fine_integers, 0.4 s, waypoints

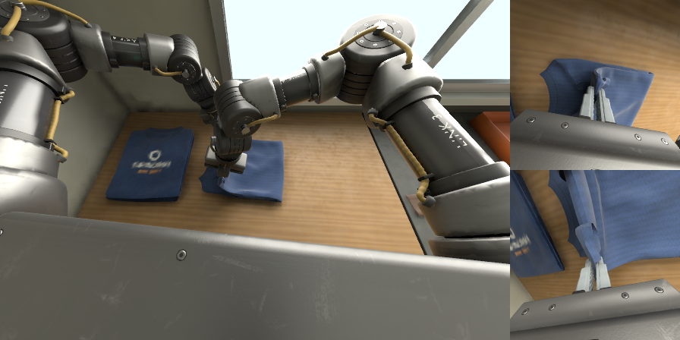R 377 142 119, 5 28 -96, 0 -96 -28, 6. L 565 154 118, 9 -25 -96, -3 -97 24, 7. Base. Head 6 60. Camera 116 7 618, 49 5 -87, 10 -99 0
37653,14214,11944,-28562,47,-759,636,56463,15444,11844,28900,-321,1411,669,0,0,0,1004,10510

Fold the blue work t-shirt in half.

37648,9233,17612,-28993,78,-516,578,56436,10396,17487,28880,-279,1103,689,0,0,0,977,10510
